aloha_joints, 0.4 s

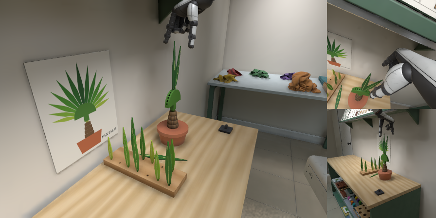R joints 40 16 75 10 63 -39, 648 -341 1256, 17 18 -97, 91 -41 8, 71, tips 21 6 180, 20 134 180, 9 62 105, -14 58 94, -30 56 84. Torso joints 539. Base. Camera 490 480 1315, 24 -88 -40, -96 -26 -1
[0.705, 0.272, 1.310, 0.176, 1.098, -0.672, 0.52, 0.021, 0.006, 0.180, 0.020, 0.134, 0.180, 0.009, 0.062, 0.105, -0.014, 0.058, 0.094, -0.030, 0.056, 0.084, 0.539, 0.000, 0.000, 0.000]

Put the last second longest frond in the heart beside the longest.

[0.705, 0.272, 1.310, 0.176, 1.099, -0.672, 0.73, 0.021, -0.015, 0.175, 0.021, 0.148, 0.176, 0.009, 0.062, 0.105, -0.014, 0.058, 0.094, -0.030, 0.056, 0.084, 0.539, 0.000, 0.000, 0.000]
